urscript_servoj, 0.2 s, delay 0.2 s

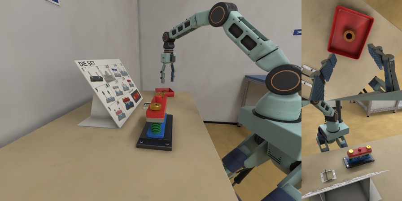R joints 47 39 -14 66 9 75 -5, 374 -495 115, 1 -1 -100, -82 -57 0, 86. Torso joints 254. Base. Camera 565 467 272, -7 -95 -30, -100 7 -1
servoj([0.8279, 0.6843, -0.2411, 1.1463, 0.1555, 1.3159, -0.0861])
rq_move(96)
set_torso([0.254])
set_base([0.000, 0.000, 0.0000])

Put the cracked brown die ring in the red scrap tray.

servoj([0.7999, 0.5287, -0.2543, 1.2948, 0.1303, 1.3287, -0.0837])
rq_move(69)
